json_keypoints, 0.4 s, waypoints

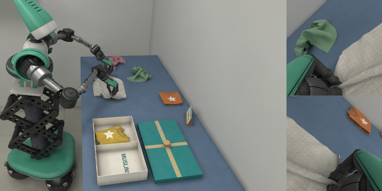R 534 -98 47, -3 0 -100, 100 2 -3, 0, tips 14 39 125, 21 51 126, 4 52 125, -13 47 122, -28 49 109. L 532 192 55, -4 0 -100, -100 0 4, 0, tips 15 -40 125, 22 -52 126, 6 -49 126, -12 -47 122, -28 -49 109. Base. Camera 384 -1653 990, 20 83 -52, 98 -20 7
{"right": {"points": [538.0, -98.4, 166.8, 523.9, -98.4, 47.2, 543.8, -98.0, 46.5], "thumb": [14.5, 38.9, 124.6], "index": [21.4, 50.9, 125.8], "middle": [4.3, 52.3, 125.3], "ring": [-12.7, 47.4, 122.0], "little": [-28.0, 49.3, 109.4]}, "left": {"points": [536.9, 191.9, 175.1, 522.0, 192.4, 55.6, 541.9, 192.4, 54.8], "thumb": [15.3, -40.4, 125.1], "index": [22.0, -51.6, 126.1], "middle": [5.8, -48.7, 125.8], "ring": [-12.4, -47.3, 122.1], "little": [-27.9, -49.5, 109.3]}, "base": [0.0, 0.0, 0.000]}

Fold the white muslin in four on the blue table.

{"right": {"points": [524.7, -101.3, 201.8, 513.1, -101.4, 82.0, 533.1, -100.9, 81.7], "thumb": [21.2, 80.8, 100.1], "index": [18.3, 26.6, 113.1], "middle": [5.0, 39.9, 118.4], "ring": [-12.6, 47.7, 122.0], "little": [-27.9, 49.6, 109.3]}, "left": {"points": [522.4, 189.7, 205.2, 511.2, 189.7, 85.3, 531.2, 189.4, 85.1], "thumb": [20.5, -83.8, 99.8], "index": [18.2, -27.0, 113.9], "middle": [4.7, -35.7, 118.5], "ring": [-12.4, -47.2, 122.1], "little": [-27.8, -50.2, 109.3]}, "base": [0.0, 0.2, 0.000]}
